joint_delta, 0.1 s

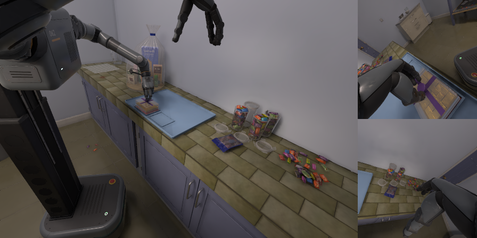R joints 81 78 -44 97 -98 88 -143, 567 -204 1291, 1 0 -100, 100 0 1, 96, tips 17 -11 123, 29 104 124, 6 105 125, -18 105 121. L joints 2 82 -28 113 106 -47 -62, 421 325 852, 0 1 -100, -30 95 1, 27, tips 17 -24 123, 25 -68 124, 6 -66 124, -14 -43 56. Torso joints 716. Base. Camera 423 -712 1345, 19 82 -54, 98 -17 8

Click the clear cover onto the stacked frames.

R500501500501500500500500t500500501i500500500m500499500r500500500 L479564559542555491516512t500505500i501494500m500493500r500501505
